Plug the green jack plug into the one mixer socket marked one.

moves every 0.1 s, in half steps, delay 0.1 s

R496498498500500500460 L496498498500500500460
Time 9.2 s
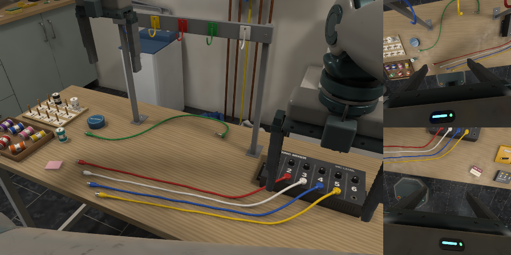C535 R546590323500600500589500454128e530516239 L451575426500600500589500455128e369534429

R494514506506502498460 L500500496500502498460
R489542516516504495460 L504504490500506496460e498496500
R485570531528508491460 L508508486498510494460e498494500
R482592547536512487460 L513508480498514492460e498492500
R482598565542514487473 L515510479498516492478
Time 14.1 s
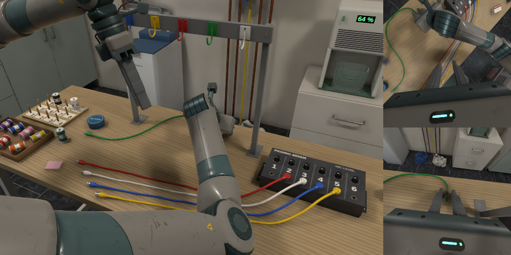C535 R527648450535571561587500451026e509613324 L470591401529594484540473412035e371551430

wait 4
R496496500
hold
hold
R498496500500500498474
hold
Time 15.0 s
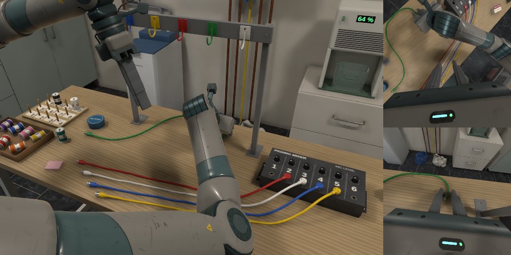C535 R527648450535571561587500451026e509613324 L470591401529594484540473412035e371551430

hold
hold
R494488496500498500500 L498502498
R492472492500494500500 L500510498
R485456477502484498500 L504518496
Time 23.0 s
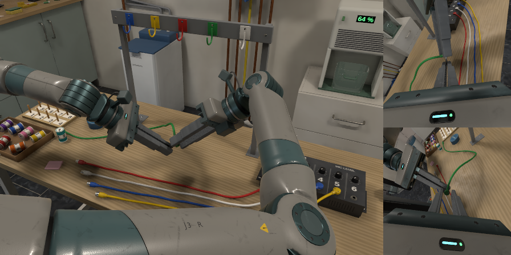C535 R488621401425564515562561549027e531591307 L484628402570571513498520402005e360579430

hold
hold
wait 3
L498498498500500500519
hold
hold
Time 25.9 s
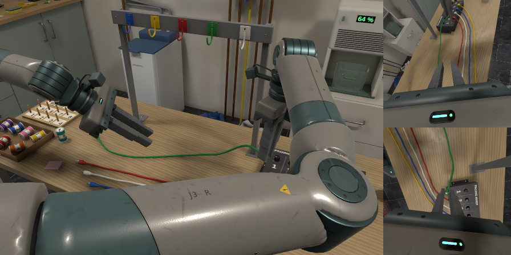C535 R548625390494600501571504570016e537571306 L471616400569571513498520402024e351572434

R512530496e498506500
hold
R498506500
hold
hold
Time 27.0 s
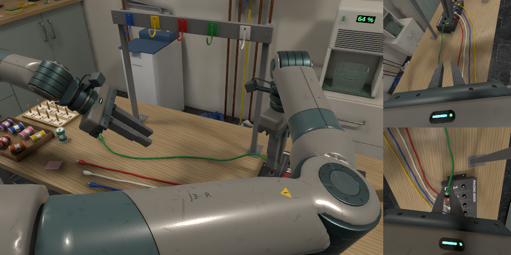C535 R552632389500600501570499572016e537572305 L471616400569571513498520402024e351572434

hold
hold
hold
R498498498
hold
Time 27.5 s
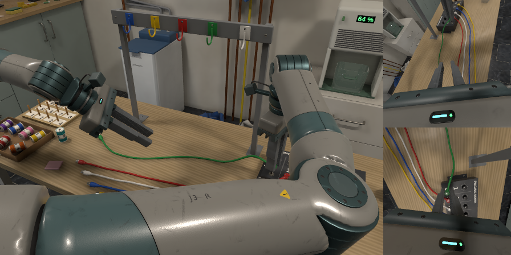C535 R551633389500600501570499572016e537573305 L471616400569571513498520402024e351572434

hold
R496504500
R496512500
R496522500
R496528500
R498530500
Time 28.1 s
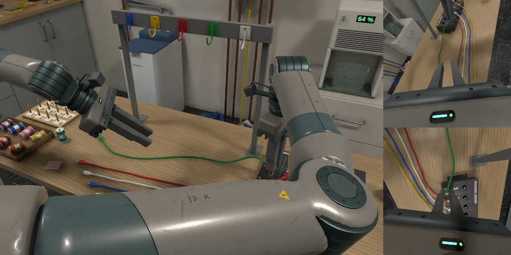C535 R551635389501600501570499571016e537574305 L471616400570571513498520402024e351572434

R498528500
R498532500
R498532500
R498528500
R498524500
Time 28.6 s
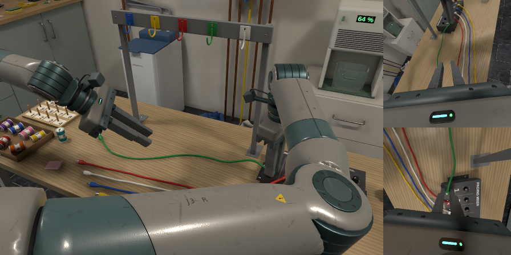C535 R551639389500600501570499571017e536575305 L471616400570571513498520402024e351572434

hold
hold
hold
hold
hold
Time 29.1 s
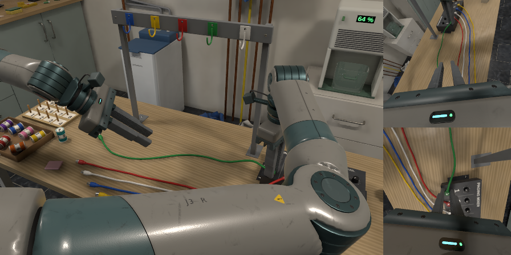C535 R551639389500600501570499571016e536576305 L471616400570571513498520402024e351572434

R498506500
R496496500
R496494500
hold
hold
hold
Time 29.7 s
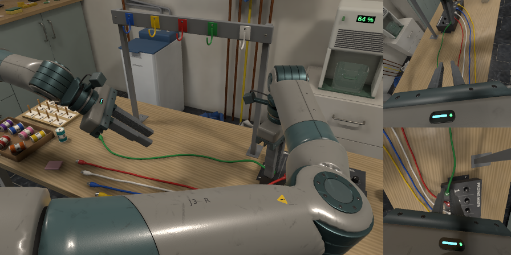C535 R551639389500600500570500571016e536576305 L472616400569571513498520402024e351572434

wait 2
R496494500500500500514
R496494500500500500512
hold
R498498498
R498486498
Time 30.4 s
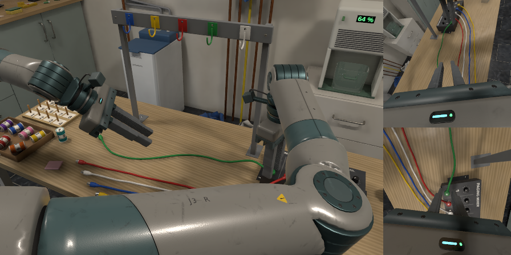C535 R551639389500600500570500571028e536575305 L471616400569571513498520402024e351572434

R498464498
R498432498
R498406498
R498394498
R496394498
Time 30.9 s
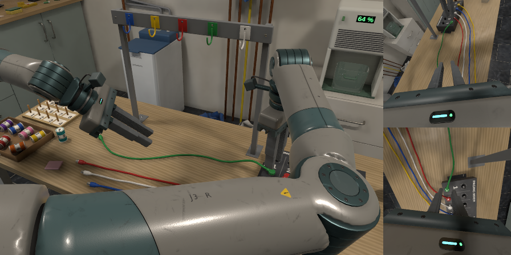C535 R551626389500600501570499571028e538570305 L471616400569571513498520402024e351572434

R496416498
R496448500
hold
hold
hold
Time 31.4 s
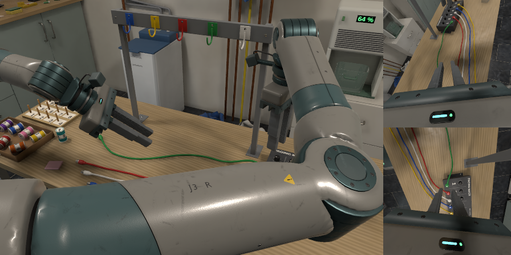C535 R551615389500600501570500571028e538566306 L471616400569571513498520402024e351572434

hold
hold
hold
hold
hold
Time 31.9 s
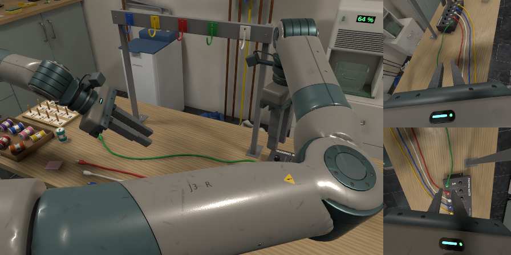C535 R551615389500600500570500571028e538566306 L471616400569571513498520402024e351572434

hold
hold
hold
hold
hold
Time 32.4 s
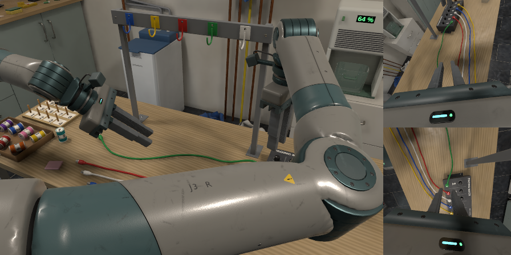C535 R551615389500600500570500571028e538566306 L471616400569571513498520402024e351572434

done
